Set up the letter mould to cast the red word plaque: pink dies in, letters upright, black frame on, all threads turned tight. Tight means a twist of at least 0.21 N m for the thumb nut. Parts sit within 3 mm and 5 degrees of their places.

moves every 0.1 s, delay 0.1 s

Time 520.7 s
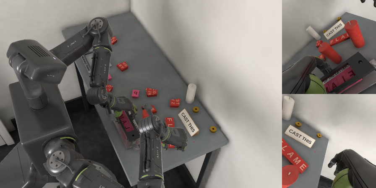C550 R534752393500600500597500525033t515513624i515580625m506543574r490540566l478539560e503701310 L484763433498600501409499459048t515485624i524422625m507422625r490457556l478458551e459690496

hold
hold
L499502500
L499505500
L499507501
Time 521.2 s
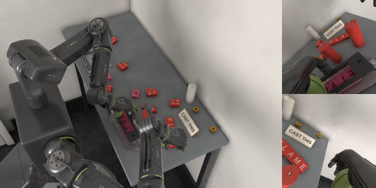C550 R534752393500600500597500525033t515513624i515580625m506543574r490540566l478539560e503701310 L484763433499600501409499459048t515485624i524422625m507422625r490457556l478458551e459691495

L499507501
L499507500
L499505500t504466491
L499503501
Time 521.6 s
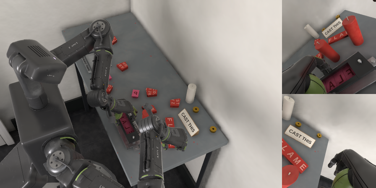C550 R534752393500600500597500525033t515513624i515580625m506543574r490540566l478539560e503701310 L484767433499600501409499459048t515485624i524422625m507422625r490457556l478458551e460693495

L498500501
hold
hold
R507501506502502500500t500504500i499496500 Lt502474495i499513498m499513497
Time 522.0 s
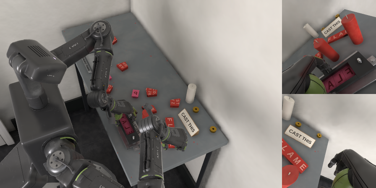C550 R534752393500600500597500525033t515513624i515580625m506543574r490540566l478539560e503701310 L484768433498600501409499459048t516485624i524422625m507422625r490457556l478458551e460694495

R516503512504505499500t500505500i500496500r500500499 Lt500491499i500504500m500505499
R524505518506509497500t500504500r500499500 Lt500501500i500499500m500499500
R530506522508512496500t501505500i501495500r500500499 Lt500503500i500497500m500497500
R532507523509513497500t500499500i500499500r500500501e514503523 Lt500505500i500495500m500495500
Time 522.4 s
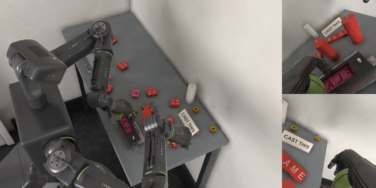C550 R540753398502600505598497518028t515517624i515576625m506543574r490540566l478539560e507702314 L484768433499600501409499459050t516487625i524421626m507421625r490457556l478458551e460693495

R532507522510514497500t500499500e513503524 L499498500t500510500i500489500m500489500r500502503l500502504
R531506521511515497500t500499500e512506523 Lt500507500i500493500m500493500r500504505l500501503
R530507521512515497500i500501500e511508523 Lt500503500i500497500m500497500r500501505l501502506
R529507521512515498500e510508523 Lr500501503l501501503
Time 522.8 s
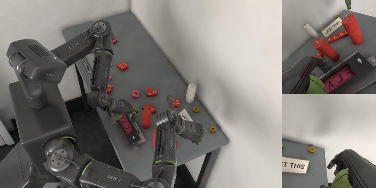C550 R555757408508598519600492496027t515517624i515575625m506543574r490540567l478539560e512704325 L484767433499600501409499459068t516495625i524412626m507412625r490459559l478460553e460693495

R529507521512514498500e509509523 Lt499499500r500500502l500500502
R530506522513514499500 L499497500r500500502l500500502
R531507522513514500500r500500499 L499495500r500500502
R530508521511512500500 L499491501t500499500r500500502
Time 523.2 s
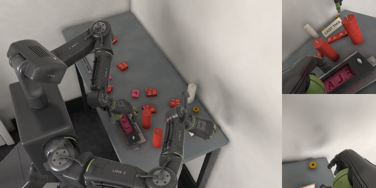C550 R571761420517592536595495470027t515518624i515576625m506543574r490540567l478539560e518710338 L484767433499600501409499459067t515494625i524412626m507413625r490459563l478460557e460693495

R526510518509509500500 L499487501r500500502l501500502
R518512513507507500500 L498480500r500500502e494485502
R510513508504505499500 L499472500r500500502
R503507503502502499500 L499462500
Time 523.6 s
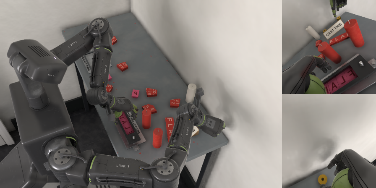C550 R582766427521587544590500457027t515518624i515576625m506543574r490540566l478539560e519715346 L484760433499600501409499459066t515494625i524412626m507413625r490459565l479461559e457687496

R499502501 L499458503
R499498500 L504461514500504498500
L509472527500509496500
L513489539501513495500
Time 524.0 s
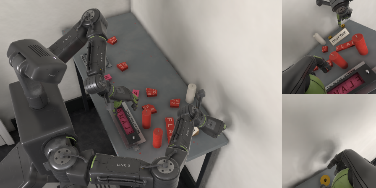C550 R582767427522587545590500457027t515518624i515576625m506543574r490540566l478539560e519715346 L485745435500600501408500461066t515494625i524412626m507413625r490459566l479460559e451681500

L515505544501515494500
L515513545501515494500e459527543
L514515543502514494500
L512514537502512494500
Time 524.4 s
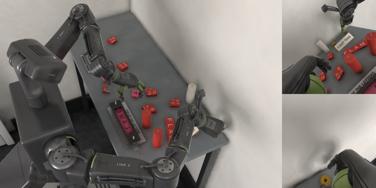C550 R582767428522587545590500457027t515518624i515576625m506543574r490540566l478539560e519715346 L493746456509600501402509483066t515494625i524412626m507413625r490459566l479460559e431692523

L510512531502509495500
L508508524502506497500
L506506517501504498500
L503503509
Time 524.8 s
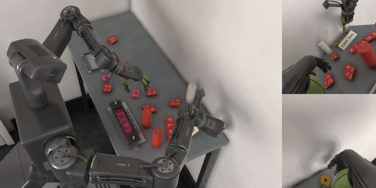C550 R582767428522587545590500457027t515518624i515576625m506543574r490540566l478539560e519715346 L497751468514599502401514495066t515494625i524412626m507413625r490459566l479460559e422699529

hold
hold
hold
hold
R499502500
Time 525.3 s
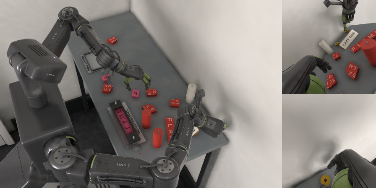C550 R582767427522587545590500457027t515518624i515576625m506543574r490540566l478539560e519715346 L498752470515599502401515497066t515494625i524412626m507413625r490459566l479460559e420700530

R499506500
R499508500
R499508500
R498509500
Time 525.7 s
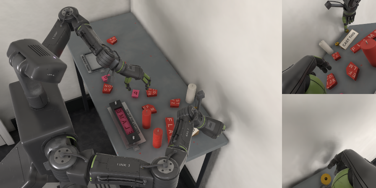C550 R582771428522587545590500457027t515518624i515576625m506543574r490540566l478539560e519717347 L498752470515599502401515497066t515494625i524412626m507413625r490459566l479460559e420700530

R499510500e500502502
R500508500
R500504500
hold
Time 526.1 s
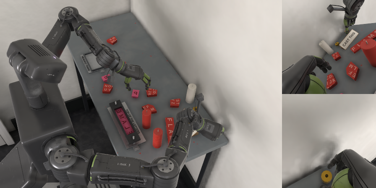C550 R582774428522587545590500457027t515518624i515576625m506543574r490540566l478539560e519718347 L498752470515599502401515497066t515494625i524412626m507413625r490459566l479460559e420700530

hold
R499499499t500506500i500495500
Rt500512500i500489500
Ri500489500
Rt500510500i500490500
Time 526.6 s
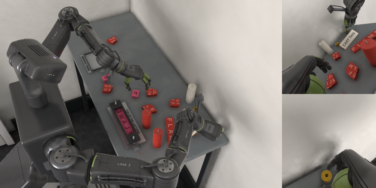C550 R582775428522587545590500457019t515523624i515571625m506543574r490540566l478539560e519718347 L498752470515599502401515497066t515494625i524412626m507413625r490459566l479460559e420700530

Rt500502499i500497499
Rt500508497i501492497m500500497r500500497l501500498
Rt501513495i502486495
R499499500i502487496m500500497r500500497l501500497
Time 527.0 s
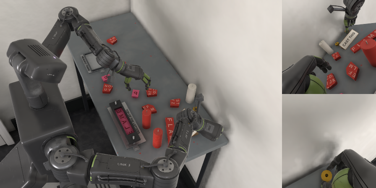C550 R582775428522587545590500457014t515526624i515567625m506543574r490540565l479539559e519718347 L498752470515599502401515497066t515494625i524412626m507413625r490459566l479460559e420700530

Rt501515496i502486496m500500497r500500497
R499497500m500500497l501500498
R499495500m500500497r500500497l500500498
R499492500m500500497l500500498
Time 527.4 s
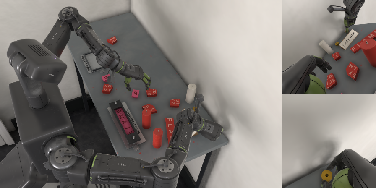C550 R582774428522587545590500457013t515527624i515566625m506544569r490540561l479540556e519718347 L498752470515599502401515497066t515494625i524412626m507413625r490459566l479460559e420700530

R499491499m500500497r500501497l500500498
hold
Rm500500497r500501498l500501498
hold
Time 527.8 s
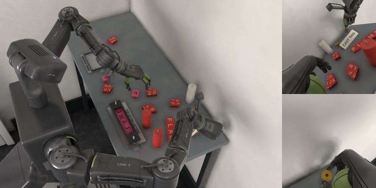C550 R582772428522587545590500457013t515527624i515566625m506544565r490541558l479540553e519717347 L498752470515599502401515497066t515494625i524412626m507413625r490459566l479460559e420700530

hold
R497490498498501497500m500501499r499501499l500501499
R493481496496503494500
R484475490493503492500
R475475482491503490500r500501499l500501499e498485489
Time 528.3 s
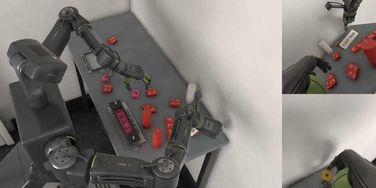C550 R581769427526587542589495455013t515527624i515566625m506544563r490542557l478541552e519716347 L498752470515599502401515497066t515494625i524412626m507413625r490459566l479460559e420700530

R467479475492503492500e496484481
R462486470495502496500e494488474
R461496467499500501500 L500498499
R464506468503499506500
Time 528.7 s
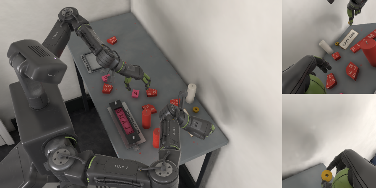C550 R568760417537587531586480453013t515527624i515566625m506545563r490542556l478542551e518710339 L498752470515599502401515497066t515494625i524412626m507413625r490459566l479460559e420700530

R474517475506498509500
R485525484507497509500
R493524492506497508500e493510482
R497517497505498506500e496504490 Le500496500
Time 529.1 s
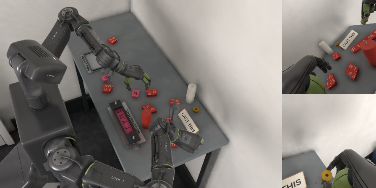C550 R557767406528588539589492455013t515527624i515566625m506545563r490542556l478542551e513713324 L498751470515599502401515497066t515494625i524412626m507413625r490459566l479460559e420700529

R498508499503499503500
L499499500
hold
hold
